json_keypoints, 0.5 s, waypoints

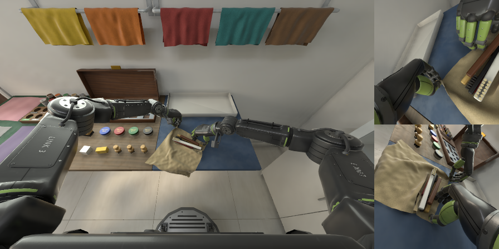R 488 -69 819, 3 4 -100, 49 87 5, 42, tips 15 18 125, 21 75 125, 4 75 125, -12 76 122, -27 78 109. L 604 68 824, 0 1 -100, -64 77 1, 0, tips 16 -44 121, 20 -55 125, 4 -53 123, -12 -51 121, -27 -53 109. Base. Head 0 49. Camera 103 0 1405, 66 0 -75, 0 -100 0
{"right": {"points": [484.6, -74.8, 939.3, 472.9, -96.5, 817.8, 503.4, -42.4, 821.1], "thumb": [14.7, 18.1, 124.6], "index": [20.5, 75.4, 125.0], "middle": [4.2, 75.2, 125.2], "ring": [-12.4, 76.4, 121.7], "little": [-27.1, 77.9, 108.8]}, "left": {"points": [603.4, 66.9, 943.7, 597.5, 76.1, 823.8, 610.3, 60.7, 823.6], "thumb": [15.5, -44.4, 121.4], "index": [20.5, -55.5, 124.5], "middle": [4.3, -53.3, 123.4], "ring": [-12.0, -51.1, 121.4], "little": [-27.3, -52.9, 108.8]}, "base": [0.0, 0.0, 0.000], "head": [0.002, 0.850]}

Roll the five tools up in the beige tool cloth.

{"right": {"points": [484.5, -74.8, 932.3, 472.7, -96.7, 810.8, 503.1, -42.6, 814.0], "thumb": [14.6, 18.6, 124.9], "index": [21.1, 74.8, 125.2], "middle": [4.2, 75.4, 125.7], "ring": [-12.4, 76.2, 121.7], "little": [-27.1, 78.6, 108.8]}, "left": {"points": [602.0, 64.3, 942.6, 596.0, 73.5, 822.7, 608.8, 58.2, 822.6], "thumb": [16.9, -54.2, 117.4], "index": [20.1, -47.3, 121.4], "middle": [4.4, -52.6, 123.2], "ring": [-12.0, -51.0, 121.4], "little": [-27.2, -52.9, 108.8]}}
